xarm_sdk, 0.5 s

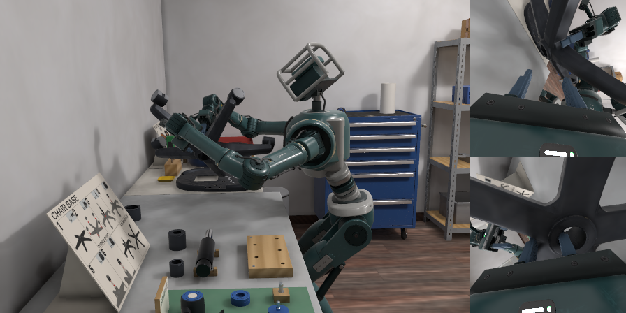R 490 70 1042, 1 71 -70, -7 -70 -71, 37. L 470 250 1064, -3 -90 -44, -58 -34 74, 60. Base. Camera 13 1789 1326, 19 -96 -20, -98 -19 -3
right.set_servo_cartesian([489.8, 69.9, 1042.2, -134.6, 2.5, -3.1])
right.set_gripper_position(289)
left.set_servo_cartesian([470.0, 249.9, 1064.0, 120.4, -30.7, -18.3])
left.set_gripper_position(466)
base.move(0.0, 0.0, 0.0)

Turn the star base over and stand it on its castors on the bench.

right.set_servo_cartesian([503.8, 31.3, 1112.8, -114.5, 1.9, -1.4])
right.set_gripper_position(3)
left.set_servo_cartesian([495.3, 218.2, 1102.1, 102.6, -15.9, -5.9])
base.move(-0.1, 0.2, 0.0)
